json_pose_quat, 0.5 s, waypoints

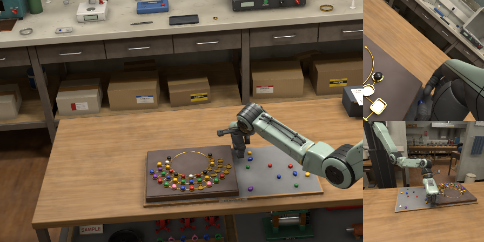R 766 193 23, 0 0 -100, 96 -27 0, 8, tips 22 37 128, 24 76 131, 8 52 90, -13 48 80. Camera -637 890 1216, 78 -28 -56, -38 -92 -7
{"arm": {"position": [0.766, 0.193, 0.023], "rotation": [0.001, 0.798, 0.603, 0.001], "gripper": 0.008, "thumb": [0.022, 0.037, 0.128], "index": [0.024, 0.076, 0.131], "middle": [0.008, 0.052, 0.090], "ring": [-0.013, 0.048, 0.080]}}

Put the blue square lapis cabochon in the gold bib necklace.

{"arm": {"position": [0.766, 0.193, 0.015], "rotation": [0.002, 0.796, 0.605, 0.001], "gripper": 0.000, "thumb": [0.022, 0.042, 0.128], "index": [0.025, 0.069, 0.131], "ring": [-0.013, 0.048, 0.079]}}
